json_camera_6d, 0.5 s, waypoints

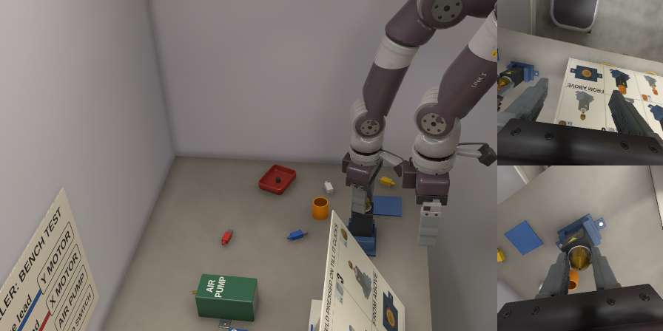R 253 79 1427, 7 78 62, -47 57 -67, 35. L 309 92 1128, 7 78 62, -15 62 -77, 94. Base. Camera 1088, -7 -78 -62
{"right": {"position": [0.253, 0.079, 1.427], "rotation": [0.878, 0.246, -0.410, -0.473, 0.569, -0.672], "gripper": 0.035}, "left": {"position": [0.309, 0.092, 1.128], "rotation": [0.985, 0.041, -0.165, -0.154, 0.620, -0.769], "gripper": 0.094}, "base": [0.000, 0.000, 0.000]}

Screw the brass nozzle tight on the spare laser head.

{"right": {"position": [0.253, 0.079, 1.427], "rotation": [0.018, 0.617, -0.787, -0.997, 0.067, 0.030], "gripper": 0.000}, "left": {"position": [0.309, 0.092, 1.128], "rotation": [0.985, 0.041, -0.165, -0.154, 0.621, -0.769], "gripper": 0.094}, "base": [0.000, 0.000, 0.000]}
